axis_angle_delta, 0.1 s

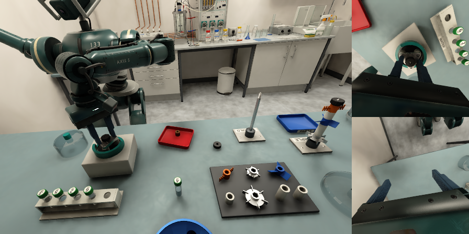R 350 -373 1083, 0 0 -100, 0 100 0, 110. L 554 193 897, -1 0 -100, 70 -71 0, 34. Base. Camera 916 417 1203, -82 -2 -57, 3 100 -7

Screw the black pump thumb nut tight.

right position: 0.0 0.0 0.0
left position: 0.0 0.0 0.0; rotation: 0.03 0.01 1.00 27.3
base: 0.0 0.0 0.0
